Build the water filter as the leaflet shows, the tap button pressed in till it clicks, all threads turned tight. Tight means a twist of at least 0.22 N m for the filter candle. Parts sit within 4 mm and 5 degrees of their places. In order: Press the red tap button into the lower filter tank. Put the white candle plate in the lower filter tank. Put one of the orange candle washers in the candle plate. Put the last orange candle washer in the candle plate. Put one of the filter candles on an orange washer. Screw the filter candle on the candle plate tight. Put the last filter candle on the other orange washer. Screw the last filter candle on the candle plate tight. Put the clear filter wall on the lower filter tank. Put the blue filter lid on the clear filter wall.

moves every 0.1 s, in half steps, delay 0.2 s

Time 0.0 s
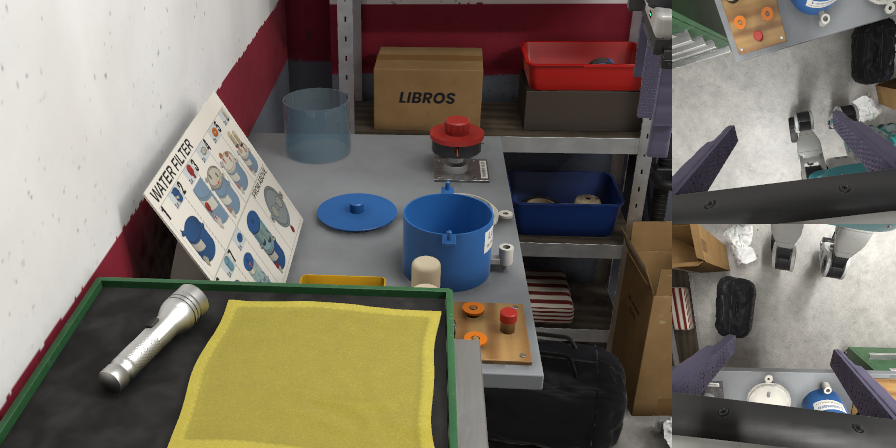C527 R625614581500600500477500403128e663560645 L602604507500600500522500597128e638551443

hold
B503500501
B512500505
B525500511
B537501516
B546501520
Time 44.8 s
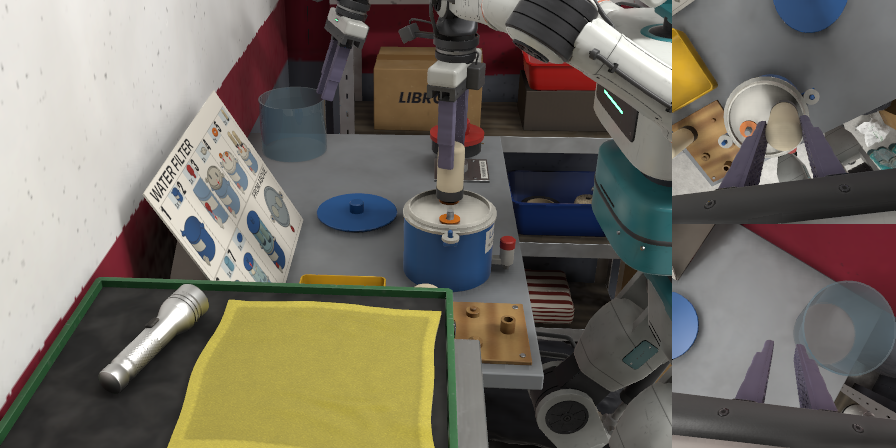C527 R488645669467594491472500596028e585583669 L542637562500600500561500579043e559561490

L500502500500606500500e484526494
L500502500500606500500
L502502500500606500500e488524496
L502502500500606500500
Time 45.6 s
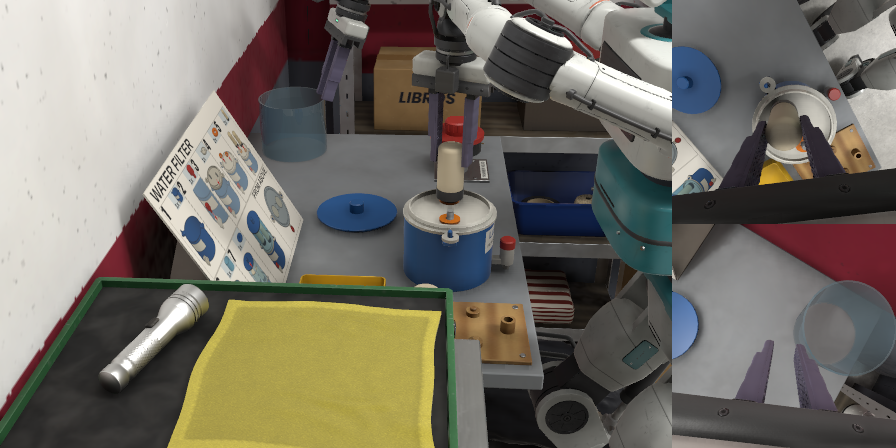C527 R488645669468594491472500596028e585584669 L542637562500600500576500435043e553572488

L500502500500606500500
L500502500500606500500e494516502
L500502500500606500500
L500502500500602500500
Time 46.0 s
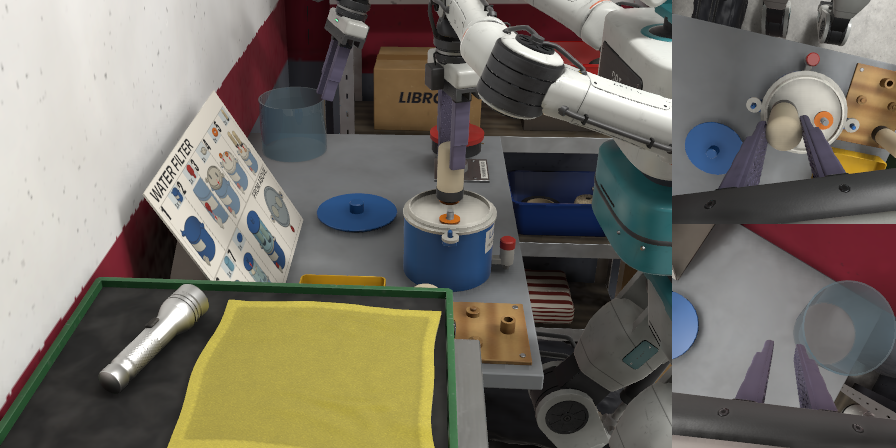C527 R488645669468594491472500596028e585584669 L542637562500600500505500400043e551576488

L500502500500578500500
L500502500500548500500
L500502500500524500500
hold
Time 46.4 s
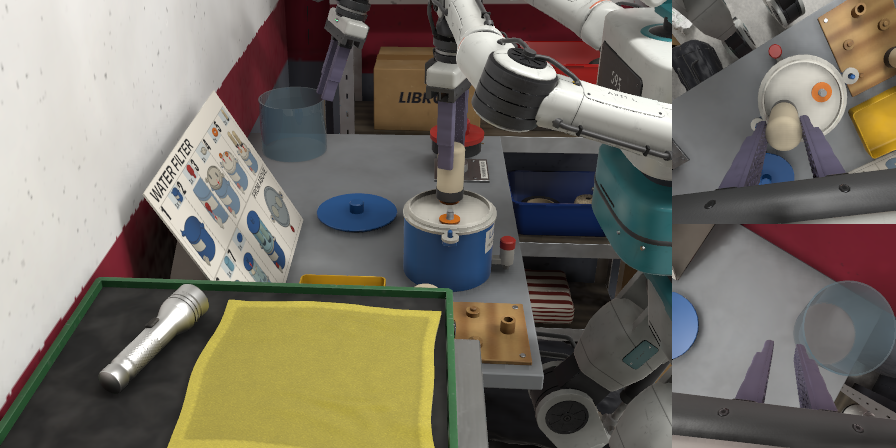C527 R488645669468594491472500596028e585583669 L542637562500600500449500414043e550580488

hold
L500502500500498500510
Le502492500
hold
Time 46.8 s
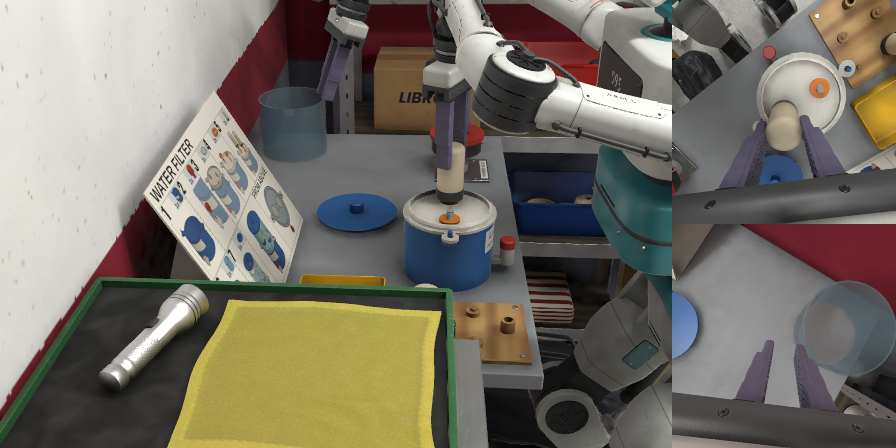C527 R488645669468594491472500596028e585584669 L542637562500600500445500416043e550581488

hold
hold
hold
L500500500500494500500
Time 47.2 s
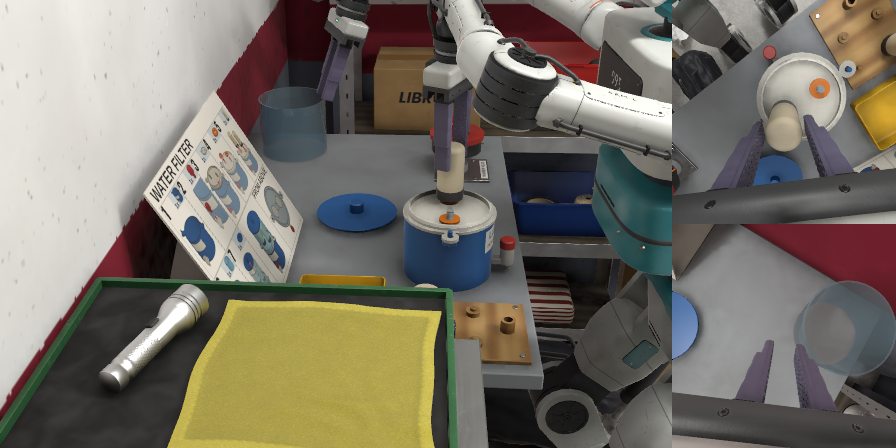C527 R488645669468594491472500596028e585583669 L542637562500600500446500416053e550580488

L500500500500466500500
L500500500500434500500
L500500500500408500500e506482498
L500500500500392500500
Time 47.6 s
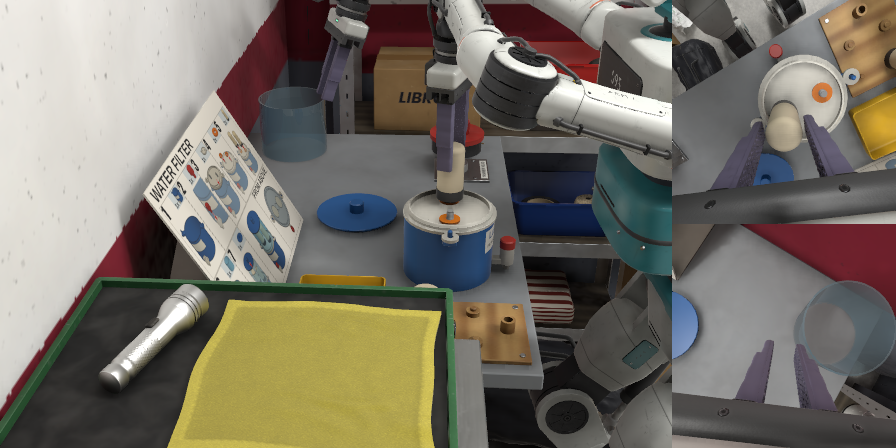C527 R488645669468594491472500596028e585583669 L542637562500600500469500405053e550579488

L500500500500388500500e508476500
L500500500500386500500
L500498498500386500500
L500500500500386500500e510476500
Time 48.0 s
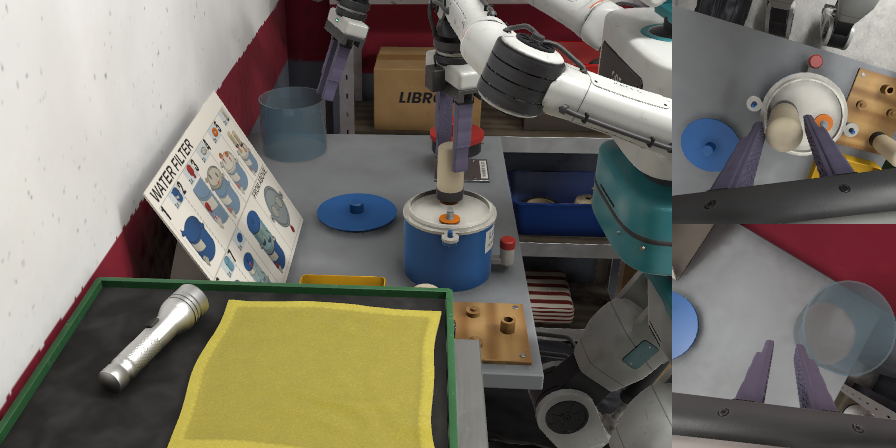C527 R488645669468594491472500596028e585583669 L543637562500600500551500414053e552574488

L500500500500386500500
L500500500500386500500e512472504
L502500500500386498500
L500500500500386498500e514472504
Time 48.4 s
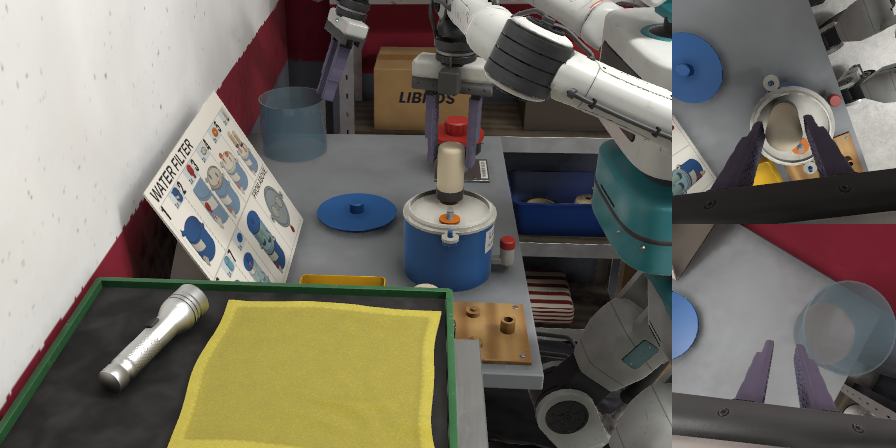C527 R488645669468594491472500596028e585583669 L542637562499600500599501484053e555569488

L500500500500386500500
L500500500500386500500
L500500500500386500500e518472506
L500500500500386500500
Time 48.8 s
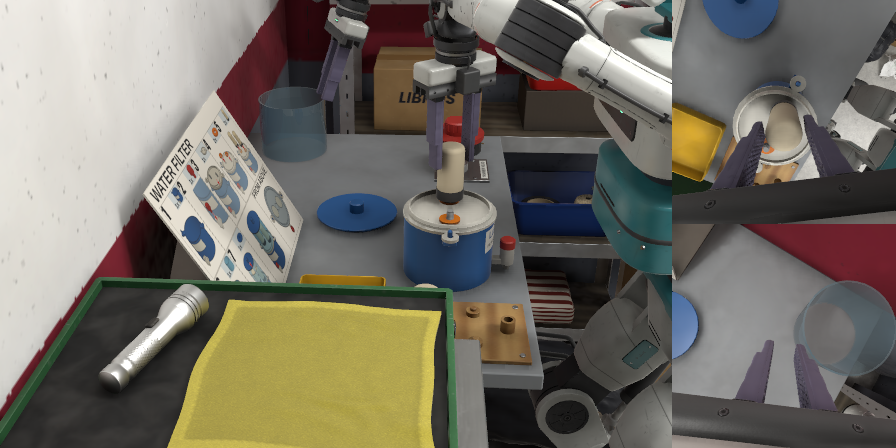C527 R488645669468594491472500596028e585583669 L543637562500600500576500565053e557563489

L500498500500386500500e522468510
L500500500500386500500
L500500500500386500500e526468513
L500500500500386500500
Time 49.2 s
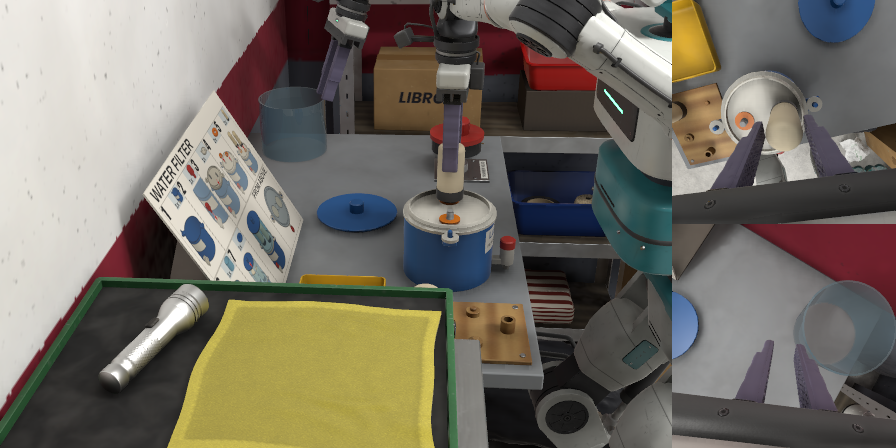C527 R488645669468594491472500596028e585583669 L543637562500600500498500600053e562556491

L500498502500386500500e528468517
L500500500502390500500
L500500500502416500500e508492502
L500500500500448500485
